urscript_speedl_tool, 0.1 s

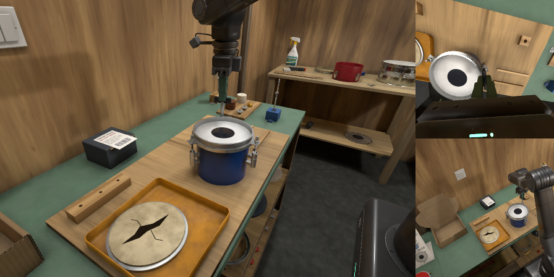R 49 213 634, 0 100 0, 24 0 97, 7. Base. Camera 1230, 1 49 87, 100 -2 0

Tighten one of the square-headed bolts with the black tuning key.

speedl(in_tool([0.003, 0.002, -0.028, -0.01, 0.00, 0.47]), a=5)
rq_move(254)
set_base([0.000, 0.000, 0.00])
